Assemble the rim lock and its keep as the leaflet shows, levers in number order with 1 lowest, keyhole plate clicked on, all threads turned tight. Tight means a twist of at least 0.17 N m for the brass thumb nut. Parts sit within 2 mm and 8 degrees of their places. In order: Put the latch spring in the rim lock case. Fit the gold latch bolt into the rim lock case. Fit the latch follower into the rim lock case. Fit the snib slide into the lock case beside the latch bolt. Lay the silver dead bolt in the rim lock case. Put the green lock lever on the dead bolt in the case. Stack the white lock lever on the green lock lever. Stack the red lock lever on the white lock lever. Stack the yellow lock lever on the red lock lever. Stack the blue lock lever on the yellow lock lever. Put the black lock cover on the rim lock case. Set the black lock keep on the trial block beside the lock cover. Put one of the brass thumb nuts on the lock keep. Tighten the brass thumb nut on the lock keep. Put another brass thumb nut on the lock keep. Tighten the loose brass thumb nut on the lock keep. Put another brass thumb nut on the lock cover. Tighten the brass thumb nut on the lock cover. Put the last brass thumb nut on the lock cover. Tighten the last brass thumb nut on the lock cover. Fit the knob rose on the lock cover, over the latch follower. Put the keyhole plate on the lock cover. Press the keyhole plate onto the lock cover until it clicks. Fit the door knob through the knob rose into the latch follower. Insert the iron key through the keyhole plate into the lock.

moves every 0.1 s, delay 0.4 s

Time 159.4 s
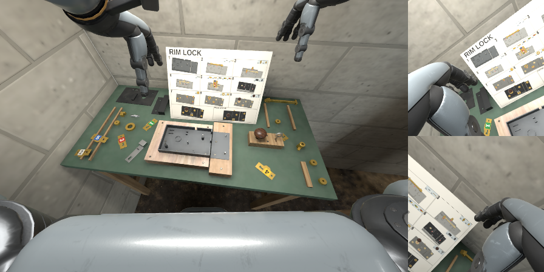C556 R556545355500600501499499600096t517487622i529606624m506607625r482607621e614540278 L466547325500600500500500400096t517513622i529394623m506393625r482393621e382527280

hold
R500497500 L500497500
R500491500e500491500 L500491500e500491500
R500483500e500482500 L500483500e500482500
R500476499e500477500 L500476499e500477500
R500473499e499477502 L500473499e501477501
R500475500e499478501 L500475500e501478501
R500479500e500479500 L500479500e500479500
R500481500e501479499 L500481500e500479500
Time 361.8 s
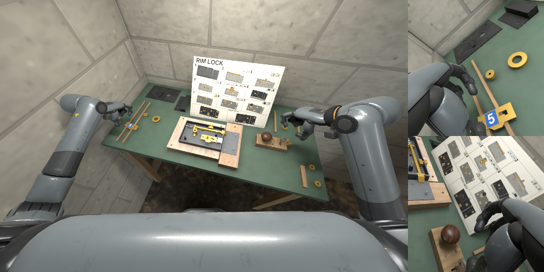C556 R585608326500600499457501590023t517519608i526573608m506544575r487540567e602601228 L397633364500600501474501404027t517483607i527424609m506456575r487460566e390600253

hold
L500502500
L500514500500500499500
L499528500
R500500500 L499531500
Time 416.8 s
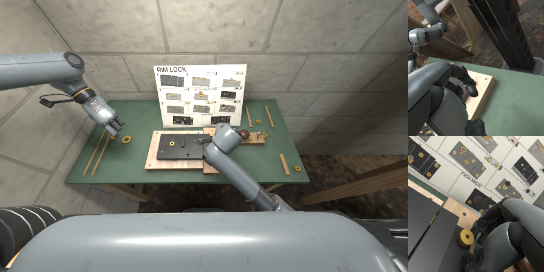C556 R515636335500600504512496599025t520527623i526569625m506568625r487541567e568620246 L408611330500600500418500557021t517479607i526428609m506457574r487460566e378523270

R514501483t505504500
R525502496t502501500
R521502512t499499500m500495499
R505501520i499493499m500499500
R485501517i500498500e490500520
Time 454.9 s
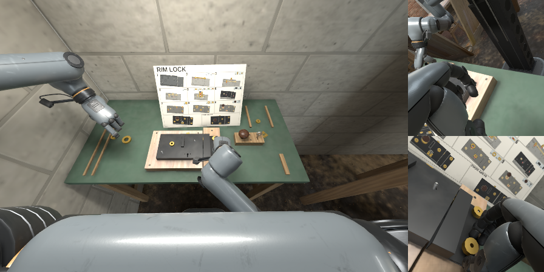C556 R512636317501600504512496599027t516524624i525568624m506568625r487540566e565620227 L408611330500600500418500557021t517479607i526428609m506457574r487460566e378523270

R519500484t502503500e520493483
R525500499t500499500
R518501515m500496499
R500500521i499493499m500499499
R480500515t500499500i500498500
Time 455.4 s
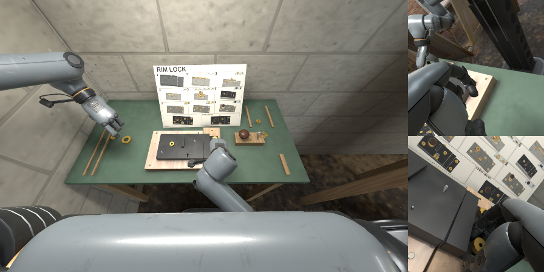C556 R509635313501600505512495599027t517527623i525569625m506573626r487540566e564620226 L409611329500600500418500557021t517479607i526428609m506457574r487460566e379523269

R474500501i500500501m500501500
R482500484t503508499i500501500
R500499478t504509499
R520499484t501503500
R525501499t500499500m500494499e518495493
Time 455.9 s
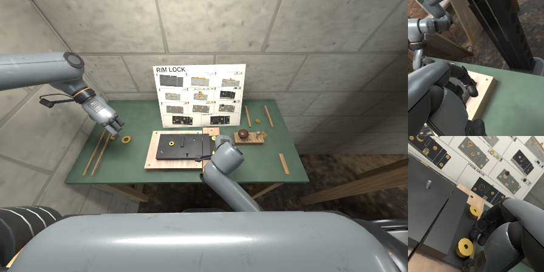C556 R511636319501600504512496599032t514519624i525567624m506567624r487540566e564621230 L408611330500600500418500557021t517479607i526428609m506457574r487460566e378523270

R518501515t499498500i499491499e508500510
R500499521i499492499m500499500
R480499515i500498500
R475500501t501504500i500501500
R483500484t503509499
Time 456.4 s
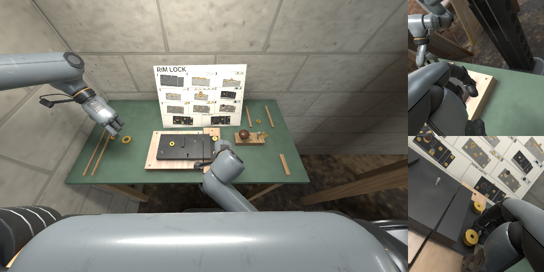C556 R514636313501600504512496599028t517527623i526574625m506569625r487540566e568619224 L408611330500600500418500557021t517479607i526428609m506457574r487460566e378523269

R501500478t504509499
R520500484t501503500
R525500499t500499500
R518501515i499492499m500496499
R500500521i499492499m500499500e495504520
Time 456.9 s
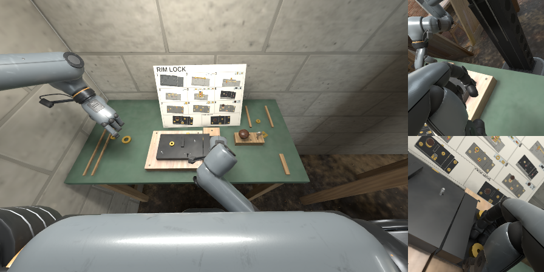C556 R508636315501600504512496599027t516524624i525568625m506568625r487540566e563621229 L408611330500600500418500557021t517479607i526428609m506457574r487460566e379523269

R480500515i500498500e486505523
R475499501
R483499484t503509499i500501500
R500500478t503509499i500501500
R520500484t501503500
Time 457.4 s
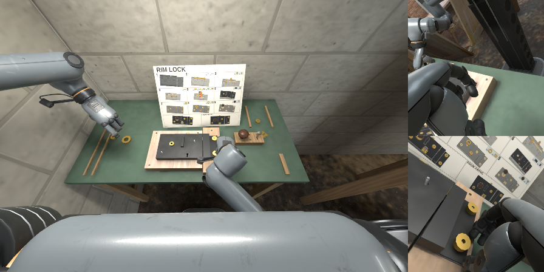C556 R514636318500600504512496599029t516522624i525568625m506567625r487540566e566620229 L408611330500600500418500557021t517479607i526428609m506457574r487460566e378523270

R525501498t500500501m500495498
R519501515i499492499
R500500521t500499500i499492499
R480500515i500498499
R474500501i500501500
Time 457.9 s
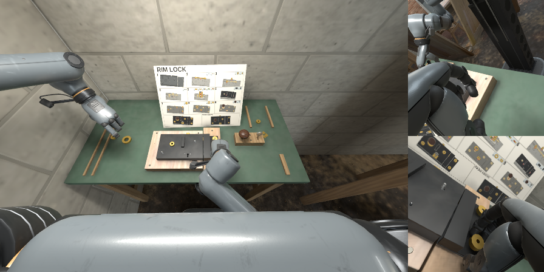C556 R511635312500600505512495599030t517527623i526575626m506571626r487540566e567620225 L409611329500600500418500557021t517479607i526428609m506457574r487460566e379523269

R483500484t503508499e497500496
R500500478t503509499
R521500484t501503499
R525500498t500499500m500495499
R518500515i499492499
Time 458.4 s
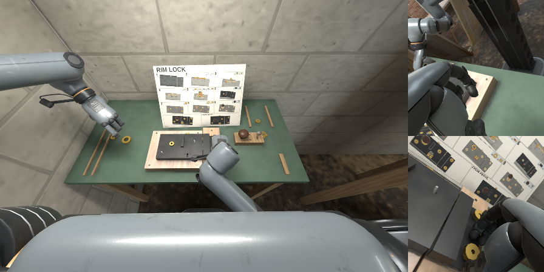C556 R509636318501600504512496599031t514519624i525567624m506568624r487540566e563621231 L408611330500600500418500557021t517479607i526428609m506457574r487460566e378523270

R500500521i499492499
R480500516i500498499
R475500501t501504500
R483500483t503509499i500502500
R500500478t503510499e510496485
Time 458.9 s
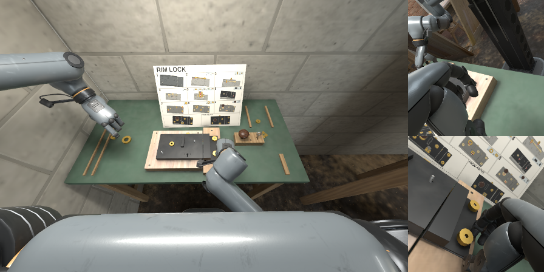C556 R515636316501600504512496599027t517526623i526569625m506568624r487540566e568619227 L408611330500600500418500557021t517479607i526428609m506457574r487460566e378523270

R520499485t501503499
R525500499t500499500
R519501515i499492499
R500500520i499493499
R480500515i500498500
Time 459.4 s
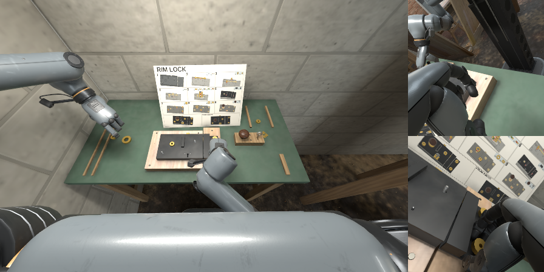C556 R509636313501600505512495599028t517526623i525569624m506573626r487540566e566620228 L409611330500600500418500557021t517479607i526428609m506457574r487460566e379523269

R475500501t501504500
R483500484t503509499i500501500
R500500478t503509499
R520499484t501503499e520494483
R524500491t500499500
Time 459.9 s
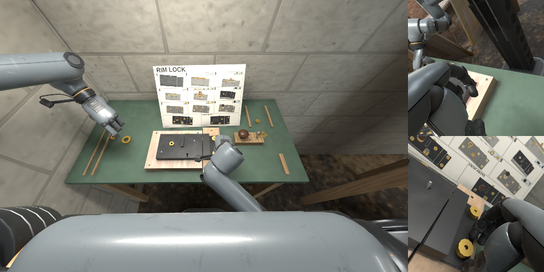C556 R511636319501600504512496599033t515518624i525567624m506568625r487540566e565621231 L408611330500600500418500557021t517479607i526428609m506457574r487460566e378523270

R515501495i499492499
Ri499490499
Ri499490499
R499500499
Ri499490498
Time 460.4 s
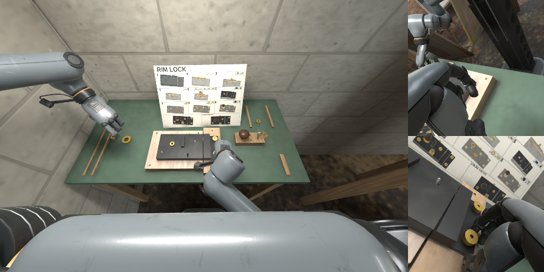C556 R514635312500600505512495599029t517527623i526576625m506569625r487540566e570619225 L408611329500600500418500557021t517479607i526428609m506457574r487460566e378523269

R500500503
R502500515i499491498
R497499522
R483500517i500500499
R475500504i500505501
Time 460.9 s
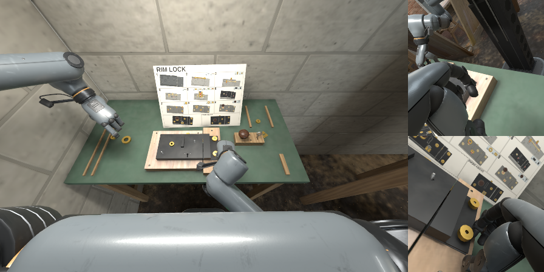C556 R515636312501600504513495599027t517526623i526570625m506568625r487540566e571619224 L408611329500600500418500557021t517479607i526428609m506457574r487460566e378523269

R481499487t502508499
R496499478t503509499i500504501
R516500482t501504500e519493482
R526501495t501500500
R521501512t500499500m500494498
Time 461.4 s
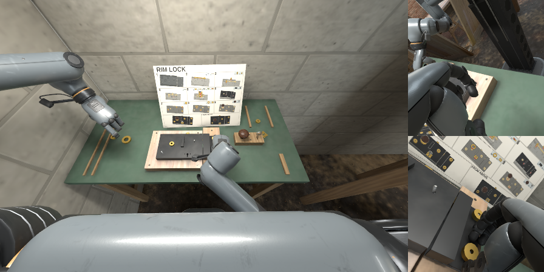C556 R509636318501600504512496599031t514519624i525564623m506568624r487540566e565621232 L408611330500600500418500557021t517479607i526428609m506457574r487460566e378523270

R505500521i499492499m500499500
R484500517i500497500
R474500504i500499500
R480500487t503508499i500501500
R496499478t504509499
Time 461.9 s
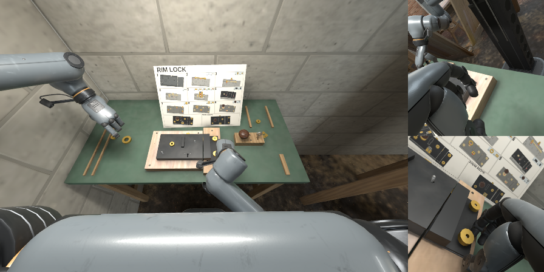C556 R515636315501600504512496599026t517526623i526570625m506568624r487540566e570619227 L408611330500600500418500557021t517479607i526428609m506457574r487460566e378523270

R517500482t501504500e518494483
R526500495t500500501
R521501512t499499500i499493499m500494498
R504500521i499491499m500499500
R484500517t500499500i500497500
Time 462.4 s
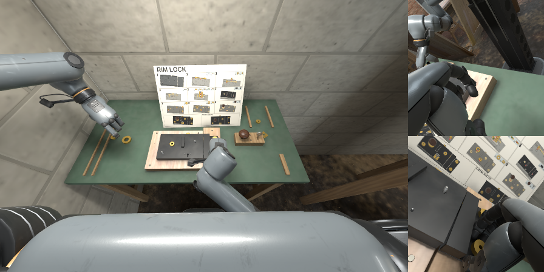C556 R508636314501600504512495599028t517526623i525568625m506573626r487540566e566620228 L409611329500600500418500557021t517479607i526428609m506457574r487460566e379523269

R474500504i500501500
R480500487t503508499i500501500
R496499478t504509499i500501500
R517499483t501504500e519494483
R526500495t499500500m500495498
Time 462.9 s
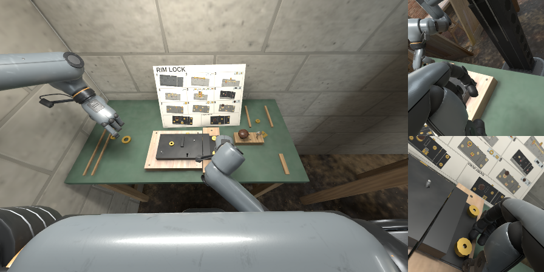C556 R512636319501600504512496599032t514519624i525567625m506568625r487540566e567620232 L408611330500600500418500557021t517479607i526428609m506457574r487460566e378523270

R521501512t499499500i499493499m500494498
R504500521i499492499m500499500
R484500517t500499500
R474500504i500500499
R480500487t503508499i500501500
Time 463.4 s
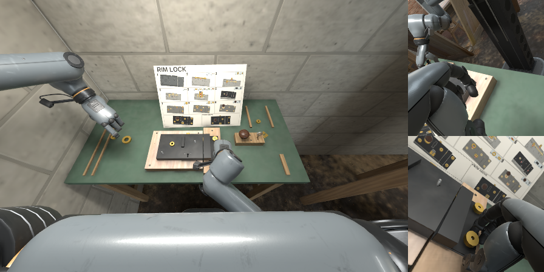C556 R513635313501600504512495599029t517527624i526574626m506569625r487540566e571619227 L408611330500600500418500557021t517479607i526428609m506457574r487460566e379523269

R496500478t504509499
R517500482t502504500e519494483
R526500495t500500501m500495498e521493490
R521501512t499499500i499493499m500494498
R504500521i499491499m500499500
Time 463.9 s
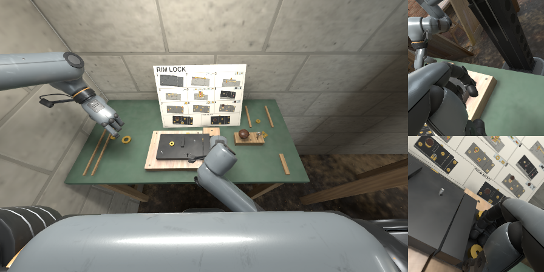C556 R508636316501600504512496599028t516523624i525567624m506568625r487540566e566621231 L408611330500600500418500557021t517479607i526428609m506457574r487460566e379523269

R484500517i500497500
R474499504i500500499m500501500
R480499487t503507499i500501500
R496500478t504509499
R517500483t502503500
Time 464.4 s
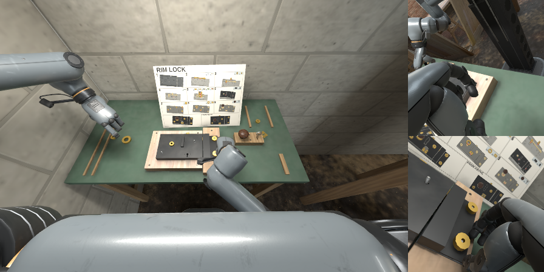C556 R514636317500600504512496599028t516523624i525568625m506567624r487540566e570620231 L408611330500600500418500557021t517479607i526428609m506457574r487460566e378523270

R526500495m500495499e520494489
R521501512t500499500m500494499e511498505
R504500521i499492499m500499500e496503517
R484500517i500498499e484505521
R474500504
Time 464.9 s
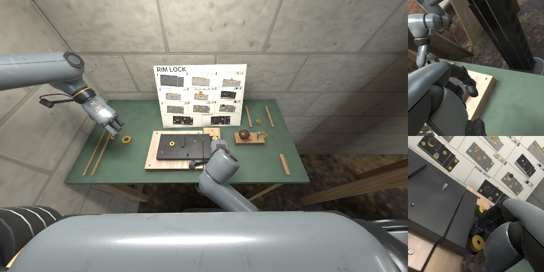C556 R510635313500600505512495599030t517527623i526574626m506572626r487540566e569620228 L409611329500600500418500557021t517479607i526428609m506457574r487460566e379523269

R480499487t502508499i500501500
R496500478t503509499
R517500483t501504500
R526500495t500500501
R521501512t500499500i499493499m500495498
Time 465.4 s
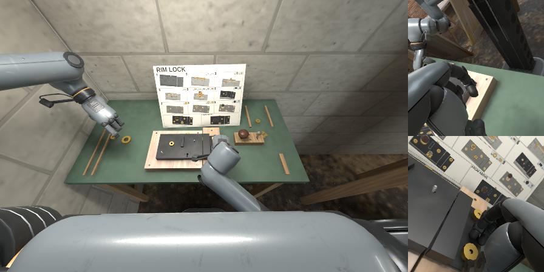C556 R509636318501600504512496599032t514519624i525567624m506568625r487540566e567621234 L408611330500600500418500557021t517479607i526428609m506457574r487460566e378523270

R504500521t500499500i499492499m500499500
R483500517i500498500e486505523
R474500504
R481499487t502508499i500501500
R496500478t504509499
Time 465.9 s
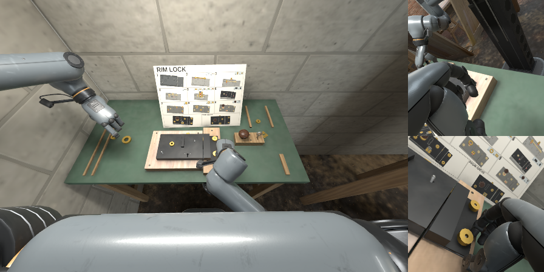C556 R515636315500600504512496599026t517526624i526570625m506568625r487540566e572619229 L408611330500600500418500557021t517479607i526428609m506457574r487460566e378523270

R516500483t502504500
R525500490t501500500m500495498
R518501494t499499500i499493499m500495498
Ri499490499
Ri499490498m500500501
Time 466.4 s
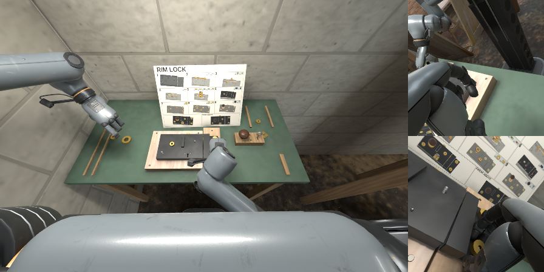C556 R508636314501600504512495599028t517526623i525568625m506572626r487540566e568620231 L409611329500600500418500557021t517479607i526428609m506457574r487460566e379523269

R499500499t500499500i499490498m500501500
hold
Ri499491498
Ri499491498
Ri499491498
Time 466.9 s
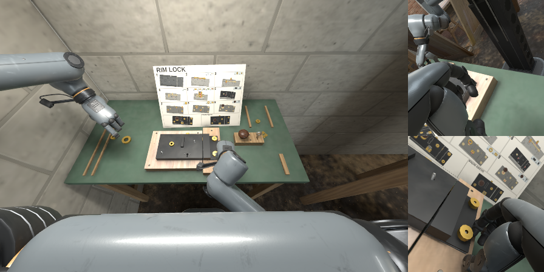C556 R514636312501600505513495599027t517526623i526572625m506567624r487540566e573618226 L408611330500600500418500557021t517479607i526428609m506457574r487460566e378523270

hold
Ri499492498
hold
R499499504
R500499517
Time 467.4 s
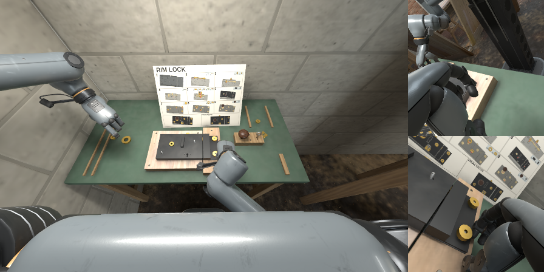C556 R515636312501600504513496599027t517525623i525569625m506568624r487540566e573618226 L408611330500600500418500557021t517479607i526428609m506457574r487460566e378523269

R495499522e493505522
R481500516i500501500e486506523
R476500502i500506502
R483500485t503508499
R498500478t504509499i500504501
